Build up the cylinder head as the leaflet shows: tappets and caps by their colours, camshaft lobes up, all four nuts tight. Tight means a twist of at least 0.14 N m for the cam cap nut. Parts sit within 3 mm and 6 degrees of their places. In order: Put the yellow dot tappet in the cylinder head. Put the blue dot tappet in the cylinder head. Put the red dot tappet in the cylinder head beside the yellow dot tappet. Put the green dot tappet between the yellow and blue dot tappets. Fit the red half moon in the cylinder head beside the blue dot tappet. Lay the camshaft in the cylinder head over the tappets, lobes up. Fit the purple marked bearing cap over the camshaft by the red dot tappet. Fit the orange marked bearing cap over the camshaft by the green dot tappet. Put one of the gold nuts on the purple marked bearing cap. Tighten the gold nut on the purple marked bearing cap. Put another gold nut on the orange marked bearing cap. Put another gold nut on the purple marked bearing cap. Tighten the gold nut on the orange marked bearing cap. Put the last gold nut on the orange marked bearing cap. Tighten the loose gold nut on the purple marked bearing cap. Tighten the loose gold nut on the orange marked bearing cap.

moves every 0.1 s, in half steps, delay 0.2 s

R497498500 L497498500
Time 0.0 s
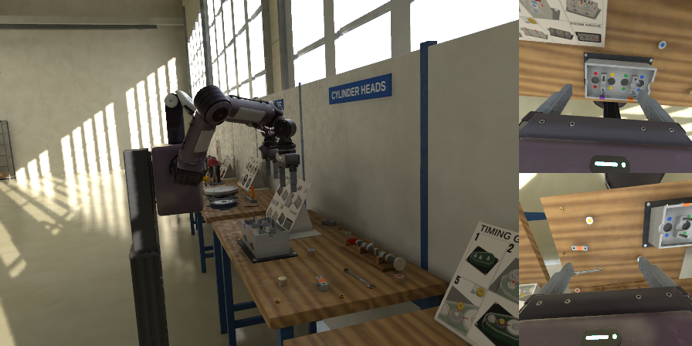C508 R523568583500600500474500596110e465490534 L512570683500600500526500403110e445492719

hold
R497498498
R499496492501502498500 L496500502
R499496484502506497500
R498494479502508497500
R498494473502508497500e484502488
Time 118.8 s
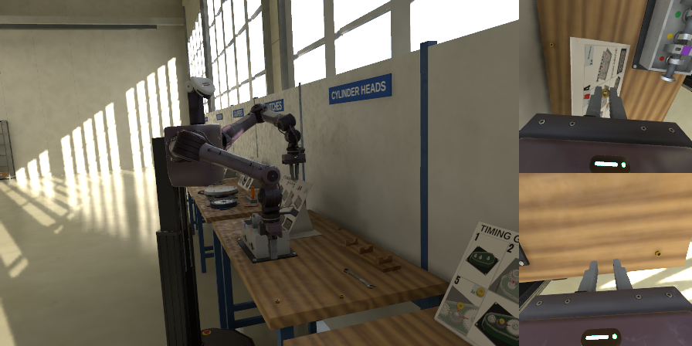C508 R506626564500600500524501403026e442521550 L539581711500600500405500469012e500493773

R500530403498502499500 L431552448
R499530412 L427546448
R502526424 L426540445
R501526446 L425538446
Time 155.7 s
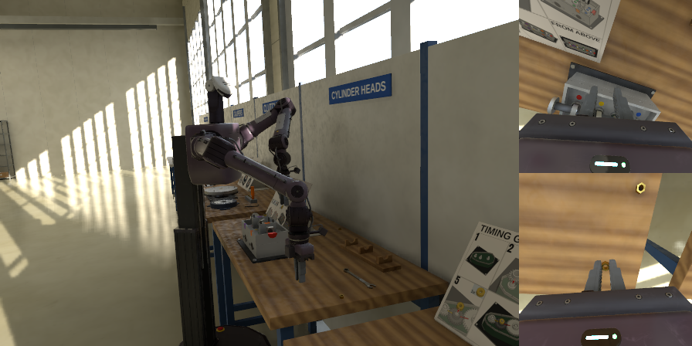C508 R526636538499600499540500408012e462528557 L523604682500600500549500413026e530488740

hold
hold
hold
L495498504
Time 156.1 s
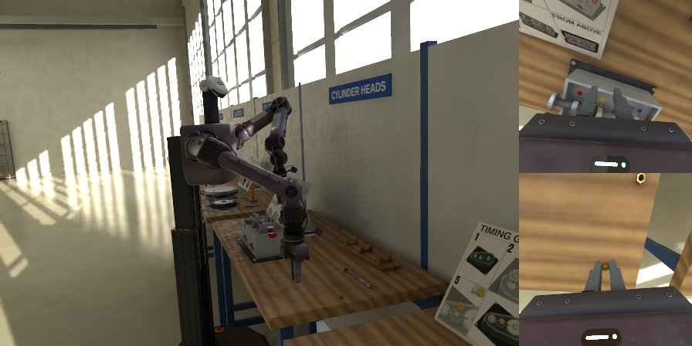C508 R524636538500600500540500408012e462528557 L522604682500600501549500413026e529489740

hold
hold
R497492520500496500500 L518506499500484500500
R498488543500490500500 L544514498500466500500
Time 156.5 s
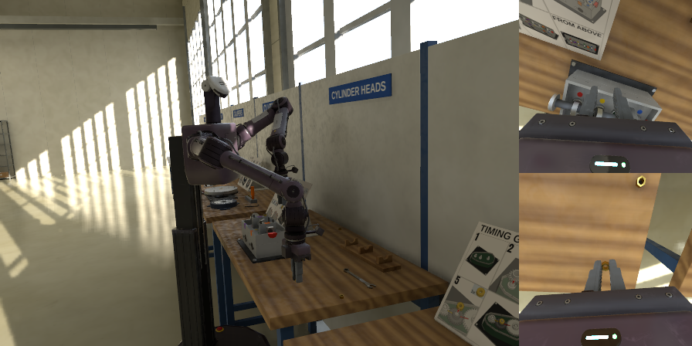C508 R524635538500600500540500408012e461528557 L521604682500600501549500413026e530489740

R493482562500486500500 L561518496500448500500
R488478579500480500500 L570520493498432499500
R487474595500470500500 L574522491498418499500
R484470608500462500500 L576522492500408500500
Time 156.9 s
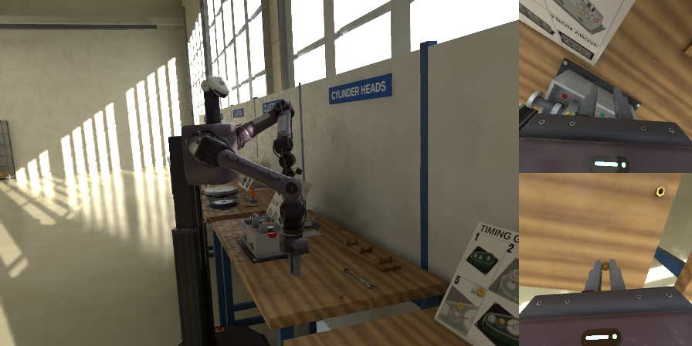C508 R523633548500600500548500412012e458527556 L532607680500600501573501432026e531492740

R484468615500452500500 L568520493500408500500
R483468620502442501500 L556516492500414497500
R485468621500434503500e527482508 L548514493500420497500e510530490
R485468621500426500500e537478510 L542512497498422499500e508528489
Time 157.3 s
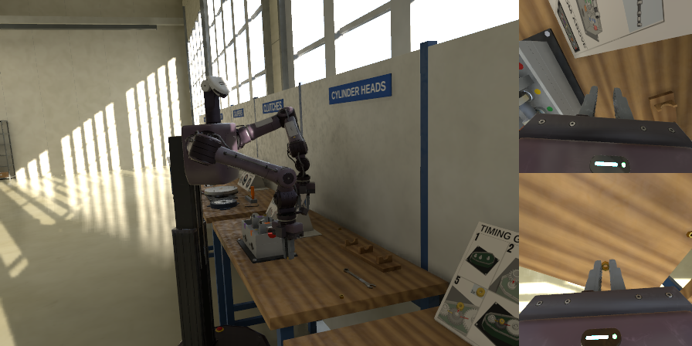C508 R519626575501600500578500437012e455524555 L550612678499600501600501501026e536503740

R483468620500422500500 L540510497498422499500
R483468620502420501500 L538510496500420497500
R485468621502422501500 L540512497501414498500
R486468619500428500500 L540512497500412500500
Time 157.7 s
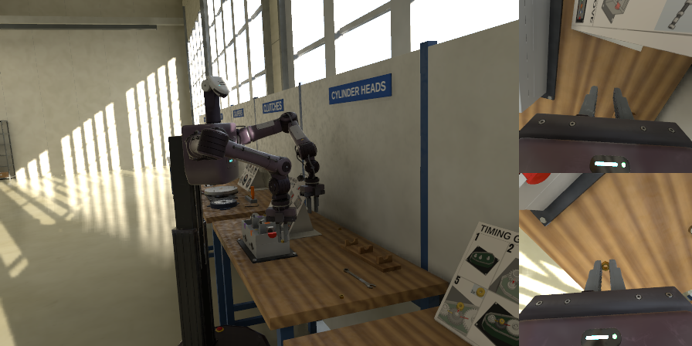C508 R515619601501600500600500491012e463520557 L559615677500600500581500559026e538510739

R483470620500436500500e581476546 L539512502498410499500
R483470620500444503500 L538512503500408497500
R484472615500454503500 L538512506500406500500
R485476606500464500500 L538512506500406500500
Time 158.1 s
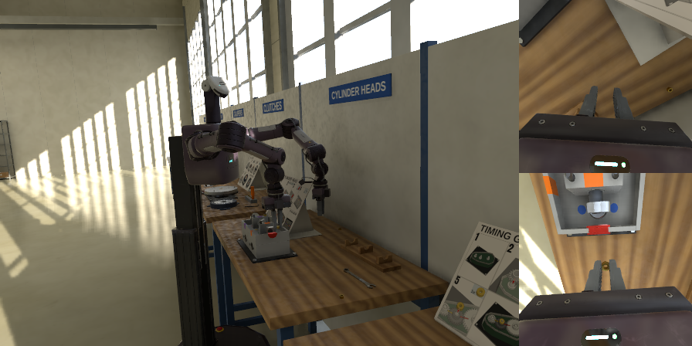C508 R512613623500600500593500536012e475516564 L567618677499600500533500594026e539516738

R487484590501474498500e563470570 L537514510501402498500
R488492573503482500500e548468563 L538514513501398498500
R491502548502488501500 L538514516500396500500
R494510528502492501500 L536514519500396500500
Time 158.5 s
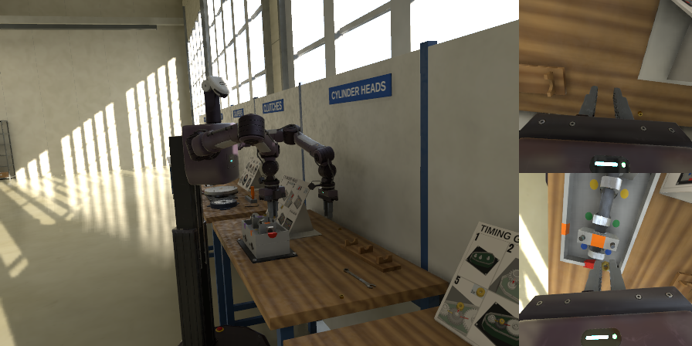C508 R509609645500600500581500558012e492511579 L576621679499600500460500592026e540523737

R498508513 L535516524501394498500e499522492
L534516531501394498500e500514493
L531512538501396498500e498518503
L525512546501396498500e497524510
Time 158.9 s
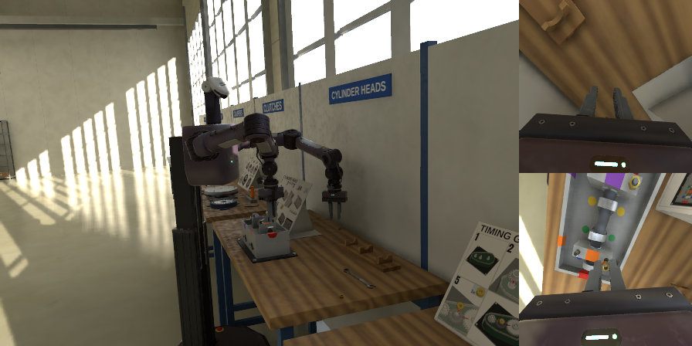C508 R508610651499600501578500562012e496510585 L585625684499600500406500534026e540530736

R497500500 L519516554500396500500e496526519
L517516560498396499500e501514526
L514516561500404500500e494512528
L512512561500414500500e497516528
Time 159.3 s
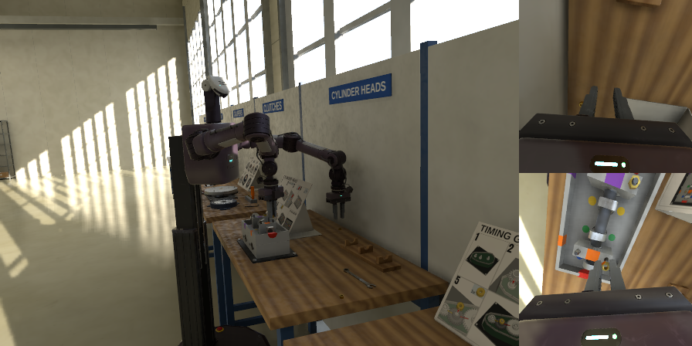C508 R508610651499600501578500562012e497510585 L591629696500600500415500447026e539534743

L509514564501422498500
L508518566501428498500
L509520564500436500500
L508524559500444500500
